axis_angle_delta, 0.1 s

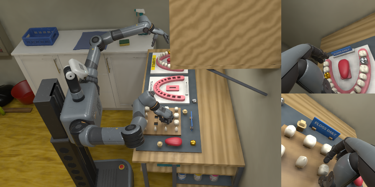R 528 12 54, 0 -1 -100, 94 -34 0, 18, tips 17 22 124, 26 70 125, 6 44 75, -13 40 66. L 540 626 229, 1 0 -100, -96 -29 -1, 96, tips 17 13 122, 29 -106 123, 6 -107 125, -18 -107 121. Camera 473 -1008 1270, -6 73 -69, 100 -1 -9

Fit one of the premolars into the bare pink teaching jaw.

right position: 0.0 0.0 -0.2; rotation: 0.46 -0.89 0.05 0.1; gripper: 1.3; thumb: 0.0 0.4 0.0; index: 0.0 -0.5 0.0; middle: 0.0 0.0 0.0; ring: 0.0 0.0 0.1
left position: 0.0 0.0 0.0
